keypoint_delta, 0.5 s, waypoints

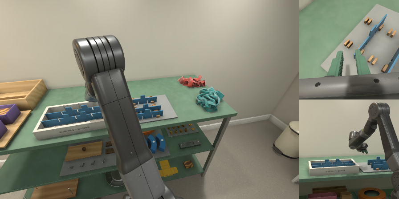R -166 467 737, 44 66 61, 81 0 -58, 23. Base. Camera 595, 0 58 82, 100 0 0

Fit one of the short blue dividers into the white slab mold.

R538511562585499433544499402 B500500500
